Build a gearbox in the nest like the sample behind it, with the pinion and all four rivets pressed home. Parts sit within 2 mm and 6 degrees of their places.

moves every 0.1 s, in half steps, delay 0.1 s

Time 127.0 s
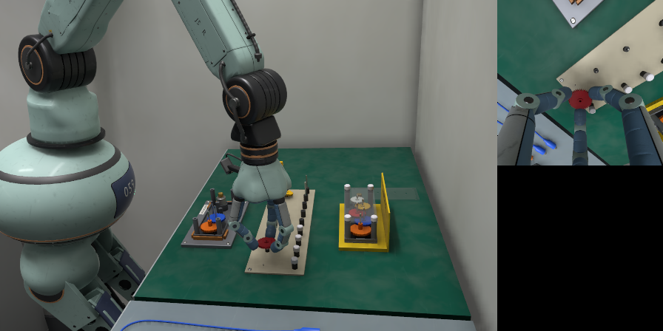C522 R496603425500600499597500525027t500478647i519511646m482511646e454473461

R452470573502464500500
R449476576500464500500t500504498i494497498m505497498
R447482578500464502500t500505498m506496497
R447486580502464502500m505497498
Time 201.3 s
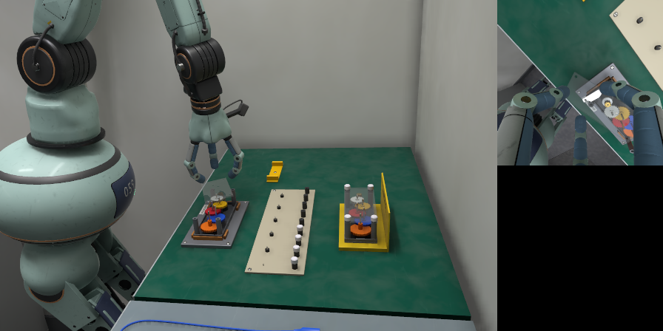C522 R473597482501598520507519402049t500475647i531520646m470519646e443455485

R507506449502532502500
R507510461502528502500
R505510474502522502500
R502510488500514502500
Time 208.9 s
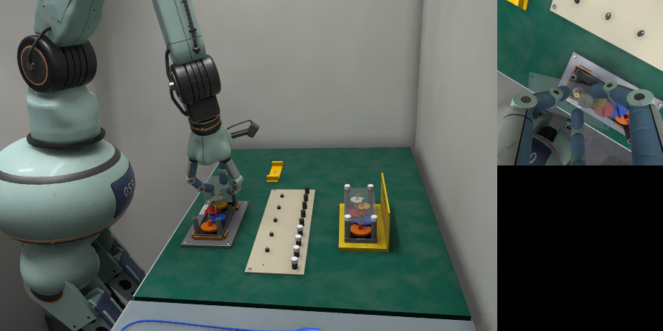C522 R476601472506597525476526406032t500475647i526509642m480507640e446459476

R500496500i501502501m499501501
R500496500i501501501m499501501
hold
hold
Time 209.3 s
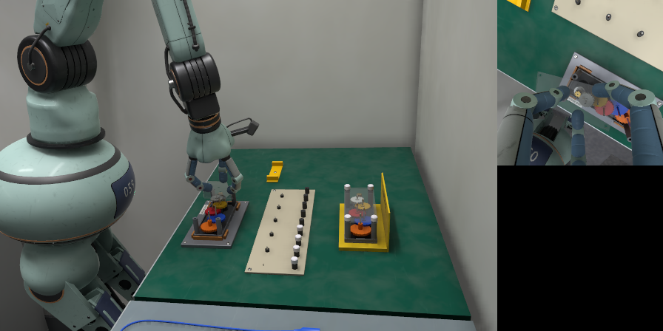C522 R476600472506597525476526406036t500475647i527511643m478509642e445459476

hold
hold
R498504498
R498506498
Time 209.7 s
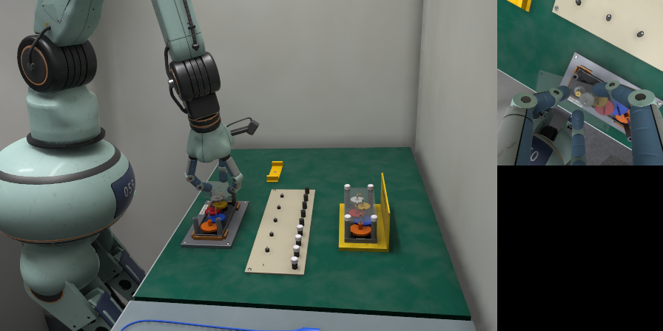C522 R476600472506597525476526406036t500475647i527511643m478509642e445459476

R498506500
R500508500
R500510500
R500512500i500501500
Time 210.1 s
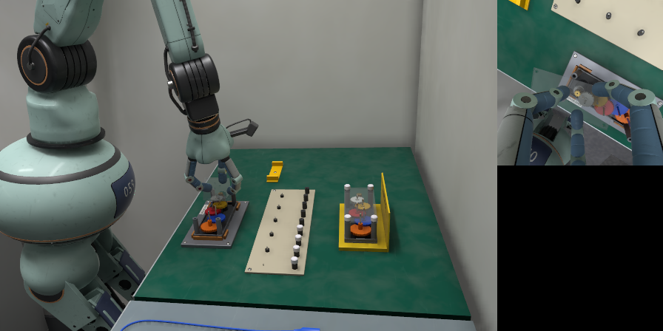C522 R475601472506597525476526406034t500475647i527510643m480506640e446459475

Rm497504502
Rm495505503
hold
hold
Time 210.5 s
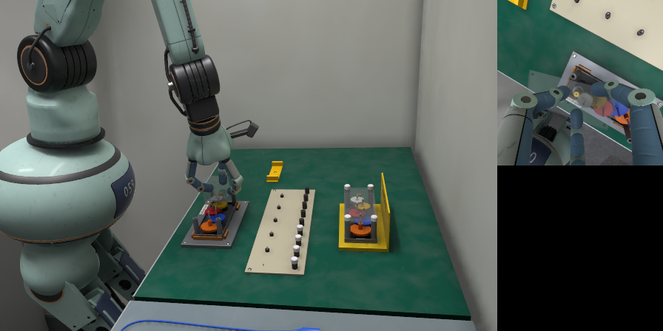C522 R475601471506597525476526406033t500475647i527509642m480505639e446460475

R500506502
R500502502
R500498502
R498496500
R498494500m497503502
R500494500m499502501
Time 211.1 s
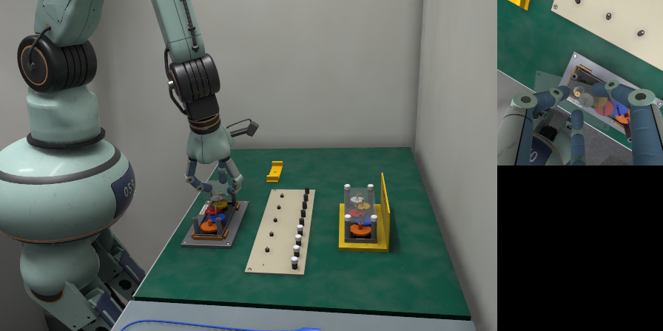C522 R475600472506597525476526406036t500475647i527510642m478508641e445459476

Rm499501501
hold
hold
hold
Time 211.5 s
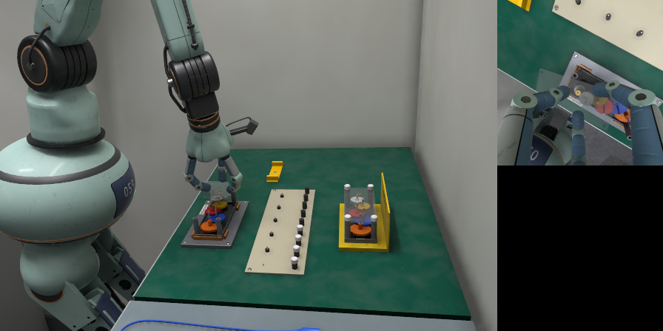C522 R475600472506597525476526406037t500475647i527511643m476510642e445459476

hold
Rt500486500i506508504m490510504
Rt500477500i514513504m482514504
Ri514512503m482514503
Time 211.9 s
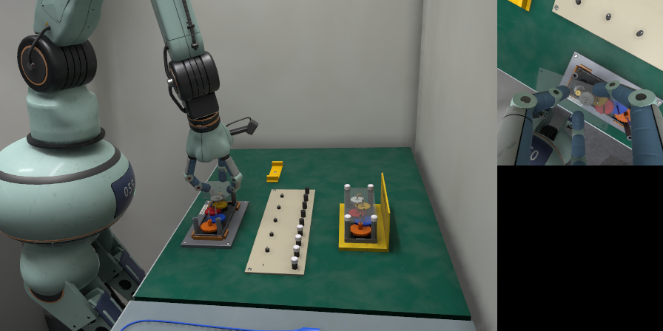C522 R475599472506597525476526406046t500468647i529514644m474513644e445458476

Ri513510501m484511502
Ri505504500m494504500
Ri501501500m499501500
Rm501499500
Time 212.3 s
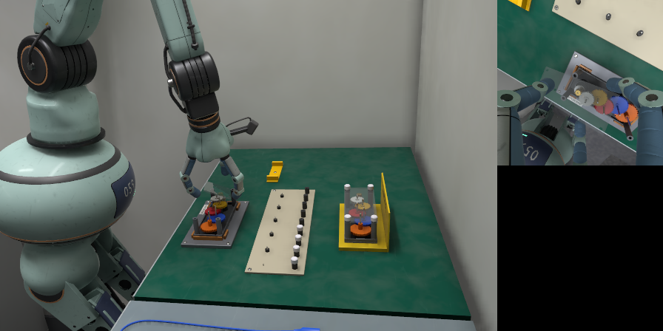C522 R475600472506597525476526406081t500452647i542525646m457525647e445459476

hold
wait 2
R500498500
R500490500
R500484500
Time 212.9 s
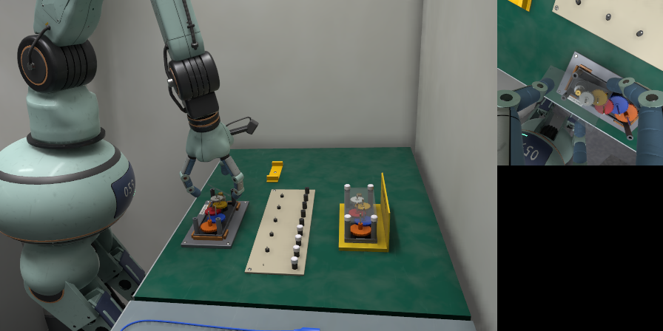C522 R475599472506597526476526406080t500452647i542525647m458524647e444458476

R498478500
R498478500
R500482500
R502488500
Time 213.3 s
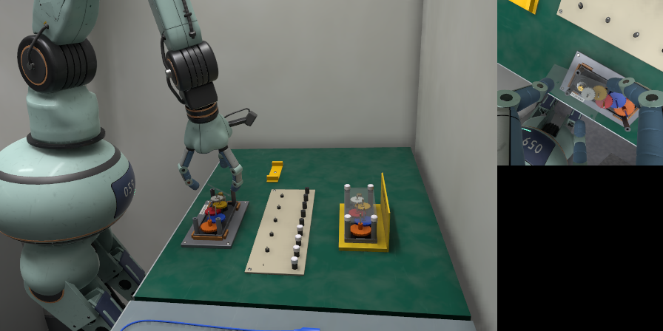C522 R475594472506597525476526406080t500452647i542525647m458524647e441455478

R502494500
hold
hold
R500484500498490498500i499499500m501500500
R500468500497478495500
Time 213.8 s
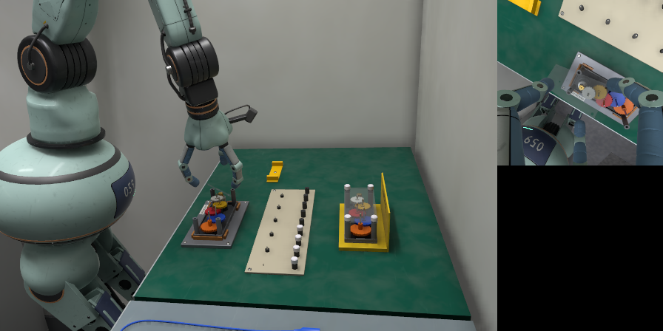C522 R475593472506597525477526406080t500452647i542524647m458524647e439454479

R502468502491460496500
R506480503484444497500
R509488506482436499500
R507494505482434501500
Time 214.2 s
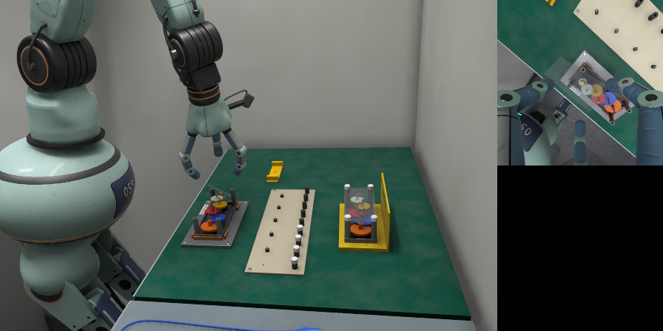C522 R476587472501598518511518402079t500452647i541524647m458524647e436451485

R508496503483432503500
R508496503485432505500
R508498503486432508500
R508498503486432510500
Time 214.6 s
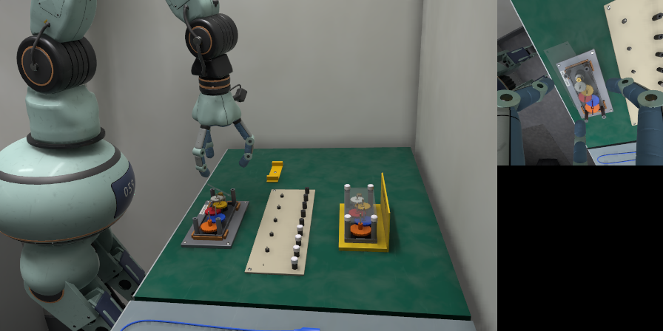C522 R477586473493600504558507419079t500452647i541524647m458524647e438451489

R507500505488434512500
R507500505489432514500
R507502505492432519500
R508502503492434521500
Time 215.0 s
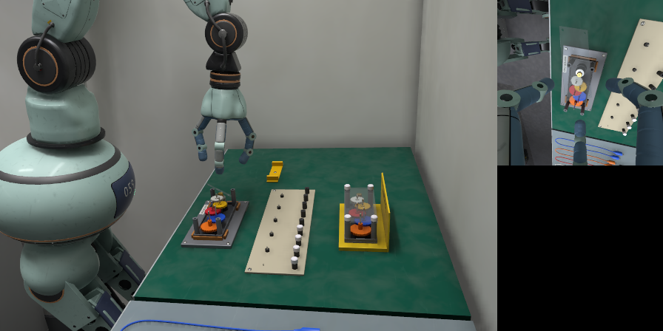C522 R479586473485598489590509458079t500452647i541524647m458524647e441453492

R509502504494436523500
R507502505495436526500
R507504505497436528500
R508504503498438530500
